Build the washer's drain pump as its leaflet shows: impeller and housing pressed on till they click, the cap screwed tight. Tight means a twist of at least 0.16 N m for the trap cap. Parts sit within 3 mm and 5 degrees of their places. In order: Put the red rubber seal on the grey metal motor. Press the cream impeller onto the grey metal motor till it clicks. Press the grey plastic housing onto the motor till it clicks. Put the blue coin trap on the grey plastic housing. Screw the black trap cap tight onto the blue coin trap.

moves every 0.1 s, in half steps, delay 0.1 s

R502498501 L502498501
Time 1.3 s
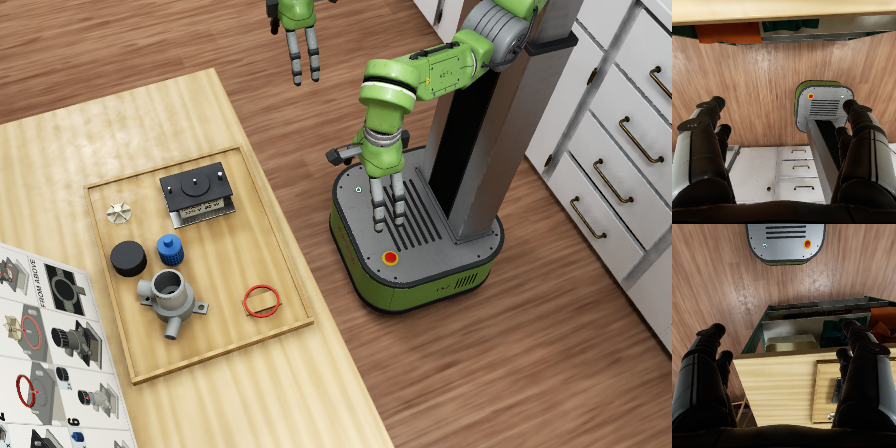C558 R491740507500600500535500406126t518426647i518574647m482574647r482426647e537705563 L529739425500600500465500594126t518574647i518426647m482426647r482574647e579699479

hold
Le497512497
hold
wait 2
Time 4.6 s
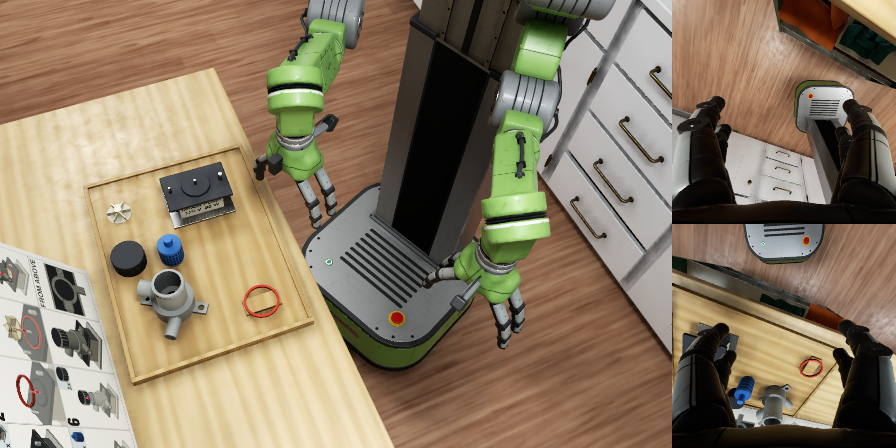C558 R494742421500600501572501430118t518433647i518567647m482567647r482433647e510705493 L567739370500600500426500567126t518574647i518426647m482426647r482574647e586700441

R469542406497516500500t500507500i500489500m500489500r500511500e479498422 L500500500
R467540405497516500500t500505500i500489500m500489500r500511500
R470542408497516500500t500505500i500489500m500489500r500511500
R469542409496516502500t500506500i500489500m500489500r500511500
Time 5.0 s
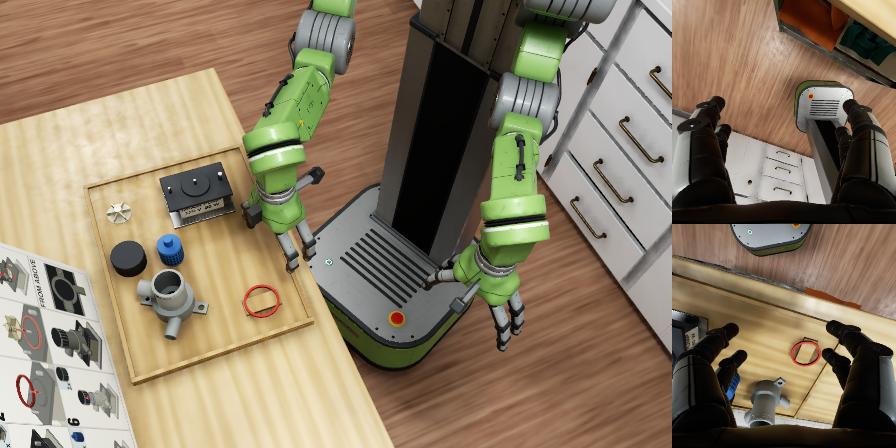C558 R488751402501600502564501423095t518442647i518553647m482553647r482447647e506704477 L567739370500600500426500567126t518574647i518426647m482426647r482574647e586700441

R473542420496514502500t500507500i500489500m500489500r500511500
R478542435494512501500t500508500i500496500m500496500r500504500
R486538460496508499500t500509500i500496500m500496500r500504500
R493530481t500509500
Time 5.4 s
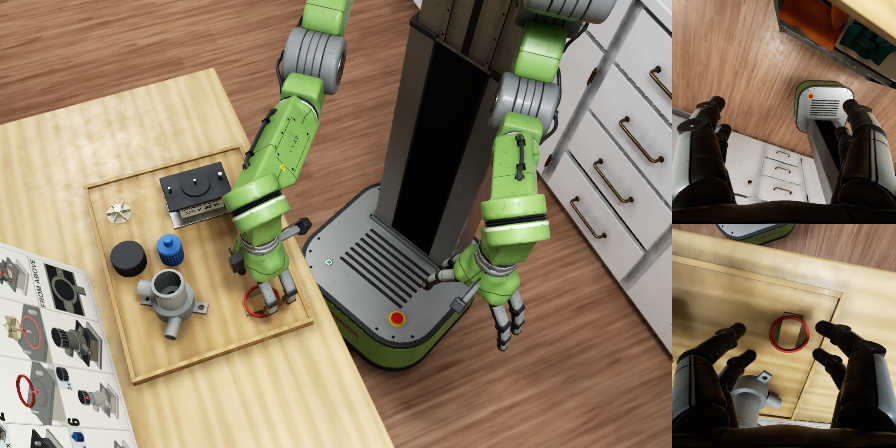C558 R483760386500600501556501417076t518451647i518543647m482543647r482457647e502700461 L567740370500600500426500567126t518574647i518426647m482426647r482574647e586700441

R497518495t500503500i500489499m500489499r500511499
R499508502t500498500i500498500m500498500r500502500
Rt500502500
Ri500504500m500504500r500496500
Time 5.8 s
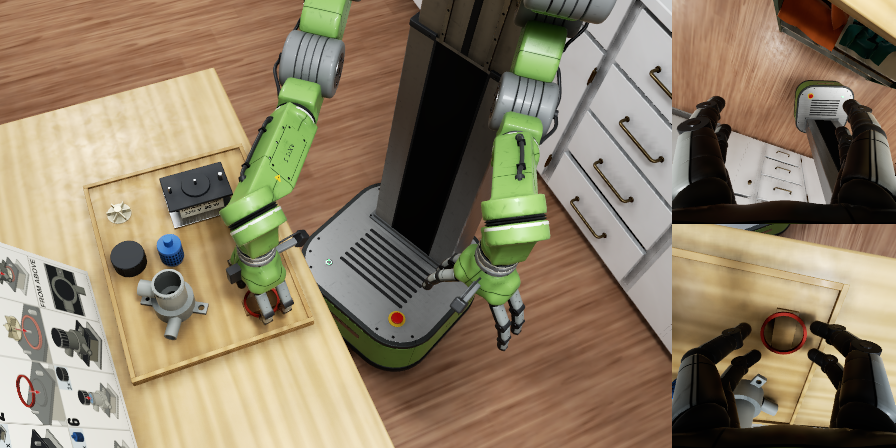C558 R482764384501600500556500417066t518455647i518538647m482538647r482462647e501700459 L567739370500600500426500567126t518574647i518426647m482426647r482574647e586700441

hold
hold
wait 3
R501496506
hold
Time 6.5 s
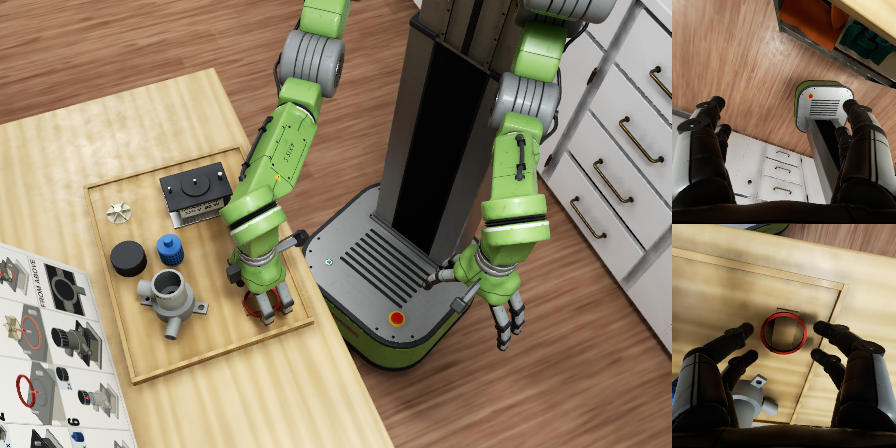C558 R482764384501600500556500417066t518459647i518541647m482541647r482459647e501700459 L567739370500600500426500567126t518574647i518426647m482426647r482574647e586700441

hold
hold
R500508503e498488499
R500518503e498490499
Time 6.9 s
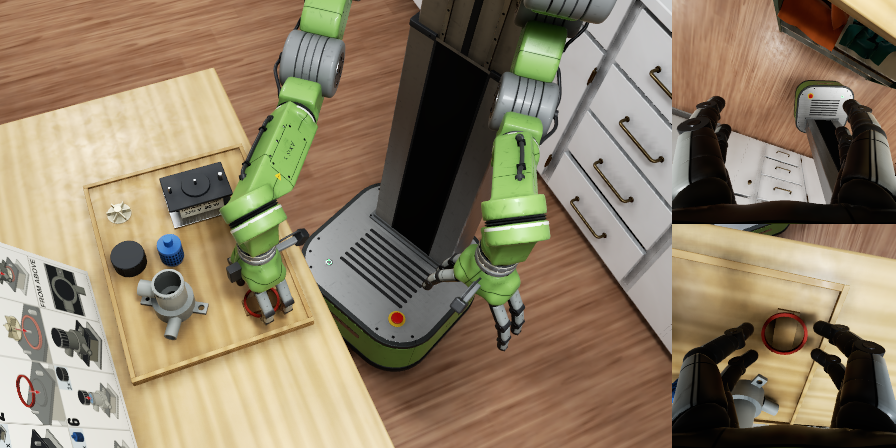C558 R482764385501600500556500417066t518459647i518541647m482541647r482459647e501700460 L567740370500600500426500567126t518574647i518426647m482426647r482574647e586700441

R500522503
R499522504
R499514502
R499510502
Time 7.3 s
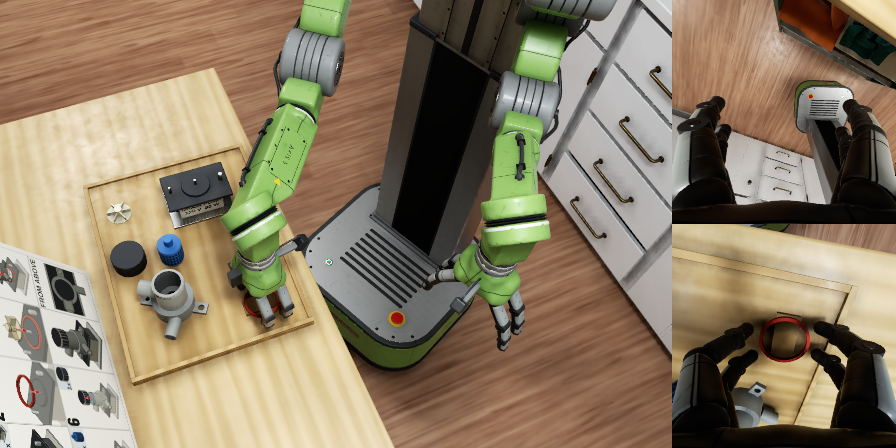C558 R482768385501600500556500417066t518459647i518541647m482541647r482459647e501699459 L567739370500600500426500567126t518574647i518426647m482426647r482574647e586700441

R500502503
hold
hold
Rt500503500i500497500m500497500r500503500
Rt500508500i500492500m500492500r500508500
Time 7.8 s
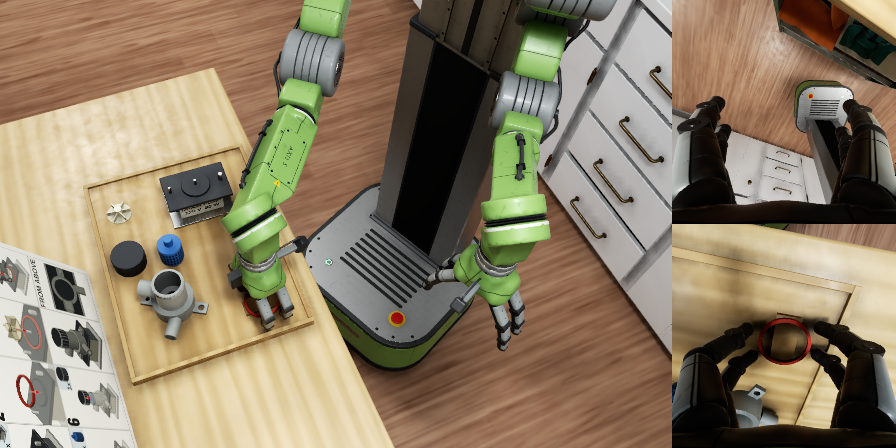C558 R482769385501600500556500417066t518459647i518541647m482541647r482459647e501699459 L567739370500600500426500567126t518574647i518426647m482426647r482574647e586700441

Rt500503500i500496500m500496500r500504500
Rt500512498i500483497m500483497r500517497
Rt500504500i500497500m500497500r500503500
Rt500502500i500499500r500501500
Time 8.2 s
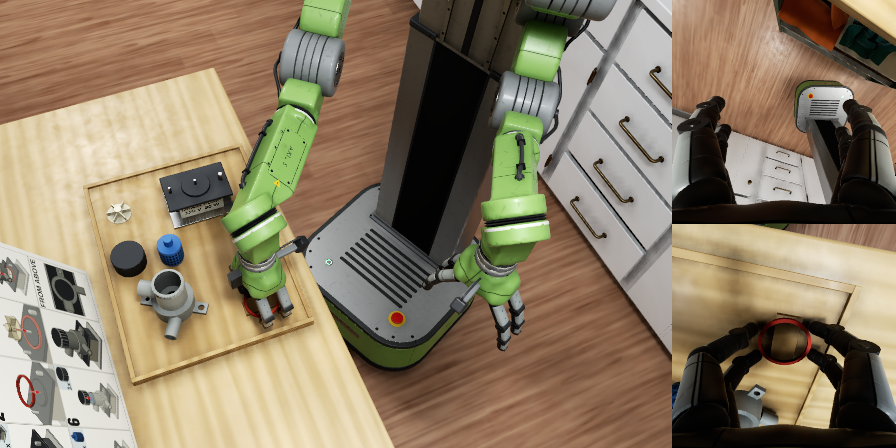C558 R482769385501600500556500417052t518465647i518534646m482534646r482466646e501699459 L567739370500600500426500567126t518574647i518426647m482426647r482574647e586700441

Rt500509498i500487497m500487497r500514497
Rt500519494i500472491m500472491r500528491
Rt500522493i500468489m500468489r500532489
Rt500518495i500473492m500473492r500527492
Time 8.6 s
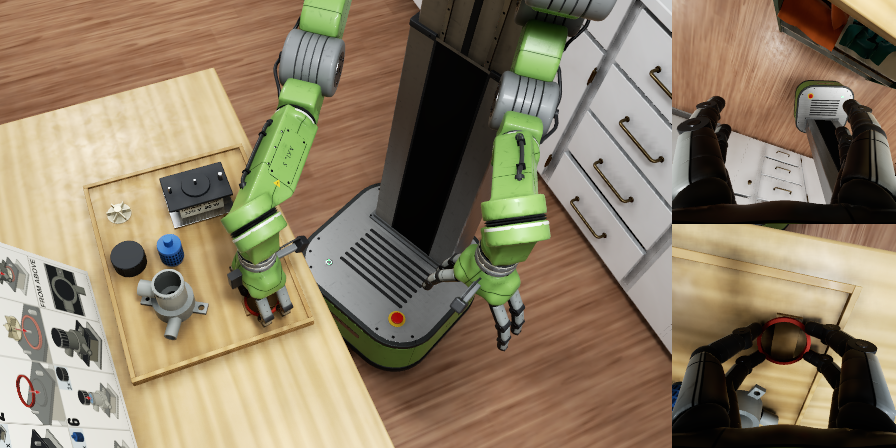C558 R482769385501600500556500417044t519470646i518530646m482530646r482470646e501699459 L567739370500600500426500567126t518574647i518426647m482426647r482574647e586700441

Rt499515496i500477494m500477494r500523494
Rt499513497i500480495m500480495r500521495
Rt499512497i500482495m500482495r500519495
R499496504t500510497i500484496m500484496r500517496
R494480511499492502500i500485496m500485496r500516496
R485462524499482502500t500510498i500485497
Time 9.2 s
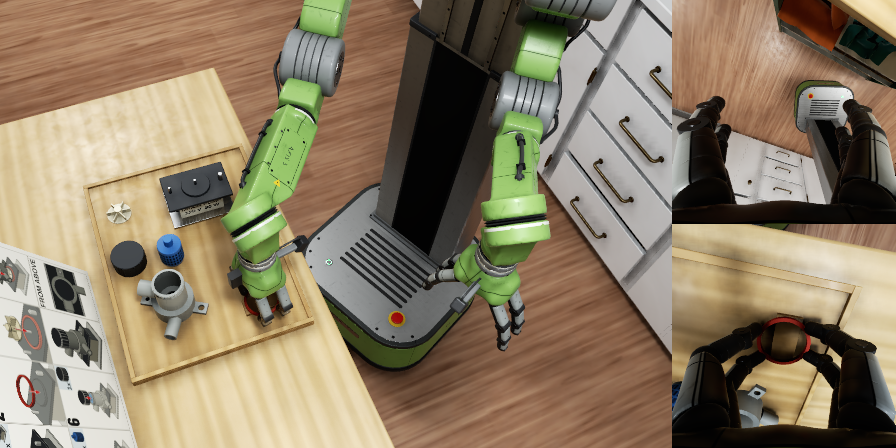C558 R482769385501600500556500417045t519469646i518530646m482530646r482469646e501699459 L567740370500600500426500567126t518574647i518426647m482426647r482574647e586700441

R468452551500462500500t499510498i500484496
R452456577500444500500m500484496r500517496
R443462593500434500500
R438468600503430500500
